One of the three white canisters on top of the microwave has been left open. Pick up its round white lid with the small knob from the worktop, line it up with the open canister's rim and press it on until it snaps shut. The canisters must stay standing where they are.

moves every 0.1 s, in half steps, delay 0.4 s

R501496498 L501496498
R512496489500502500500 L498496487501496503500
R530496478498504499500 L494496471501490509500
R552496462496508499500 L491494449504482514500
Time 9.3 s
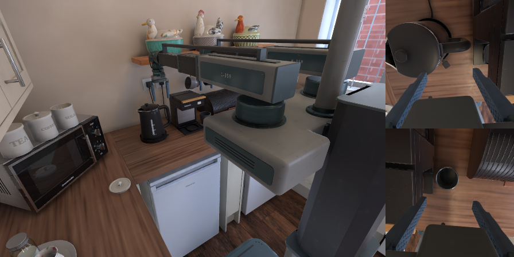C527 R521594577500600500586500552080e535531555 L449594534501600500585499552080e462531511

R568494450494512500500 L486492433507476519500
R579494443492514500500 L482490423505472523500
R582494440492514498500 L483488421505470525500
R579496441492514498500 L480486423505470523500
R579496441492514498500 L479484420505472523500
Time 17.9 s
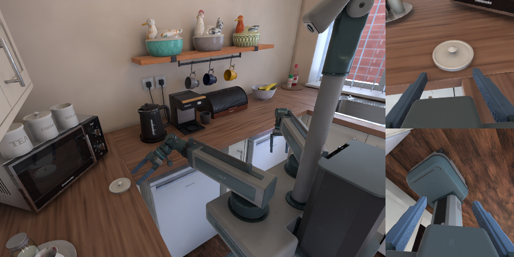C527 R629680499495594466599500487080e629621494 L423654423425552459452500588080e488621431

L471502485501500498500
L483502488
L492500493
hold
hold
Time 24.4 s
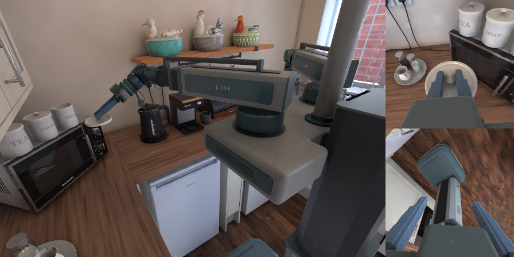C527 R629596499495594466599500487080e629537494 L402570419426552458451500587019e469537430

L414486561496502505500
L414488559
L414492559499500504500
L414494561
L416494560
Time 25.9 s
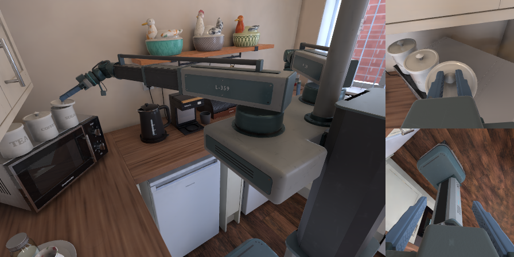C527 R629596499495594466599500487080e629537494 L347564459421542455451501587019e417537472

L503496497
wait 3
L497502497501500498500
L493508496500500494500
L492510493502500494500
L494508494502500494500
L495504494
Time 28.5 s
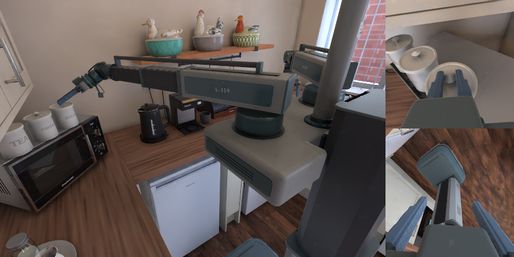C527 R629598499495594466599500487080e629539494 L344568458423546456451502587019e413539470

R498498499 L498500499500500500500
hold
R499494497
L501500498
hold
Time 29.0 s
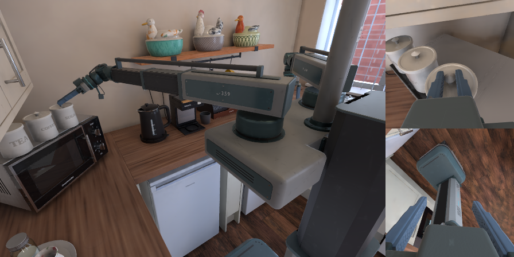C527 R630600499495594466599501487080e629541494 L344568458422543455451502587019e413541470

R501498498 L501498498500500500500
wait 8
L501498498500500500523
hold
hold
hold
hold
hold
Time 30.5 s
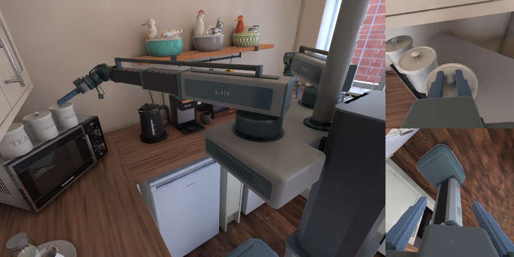C527 R629600499495594466599500487080e629541494 L343568458422544455451502587019e413541470

L510494501499500502518
L524490510499500504500
L543482522498500508500
L563474532496500511500
L572470537496500513500
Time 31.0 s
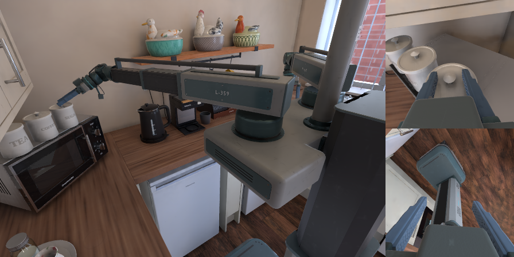C527 R629600499495594466599500487080e629541494 L343568458422544455451502587049e413541470

L575468540494502513500
L567470534494500513500
L553476525497500510500
R501498498 L531484514498500506500
L515490507
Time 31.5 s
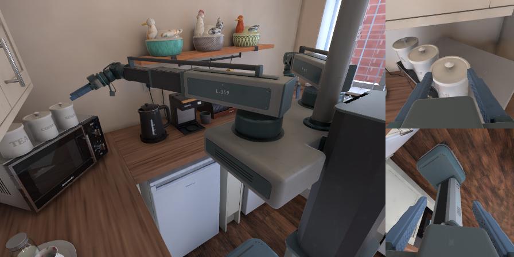C527 R629600499495594466599500487080e629541494 L357563466419536454451500587060e426541476

hold
L501496498500500500500
hold
L501498496
hold
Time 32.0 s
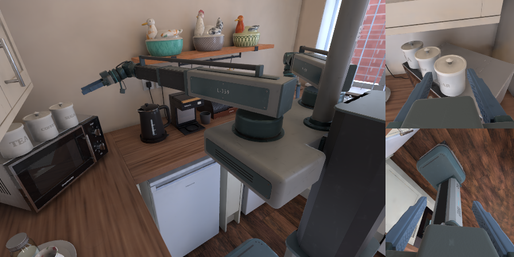C527 R629600499495594466599500487080e629541494 L367560471416529454451500587060e437541481

hold
hold
hold
hold
hold
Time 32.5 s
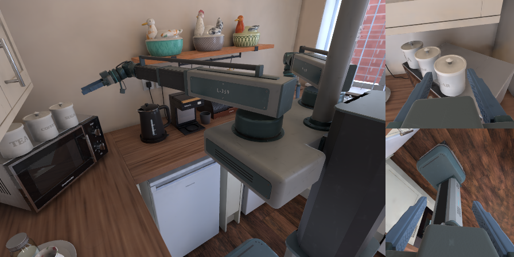C527 R629600499495594466599500487080e629541494 L367560471416529454452500587060e437541481

hold
hold
hold
hold
hold
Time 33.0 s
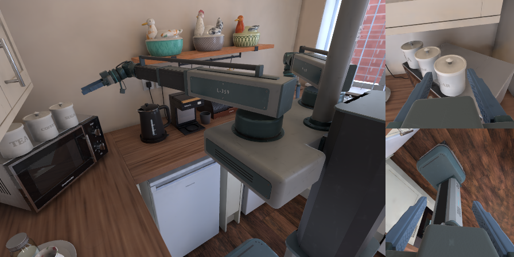C527 R629600499495594466599500487080e629541494 L367560471416530454452500587060e437541481

done
